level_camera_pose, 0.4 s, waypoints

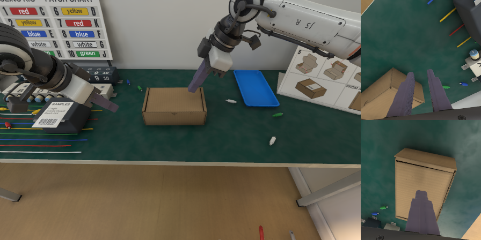R 40 314 419, -37 92 15, 1 17 -99, 0. L -224 335 357, 21 87 44, -84 -7 53, 26. Base. Head -3 49. Camera 1242, 0 75 66, 100 0 0
R510578355463592515501517401000 L444584339521587544416493553026 B500500500 E500500

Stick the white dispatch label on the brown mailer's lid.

R514577358462593503502504400000 L423584327510589544447467578026
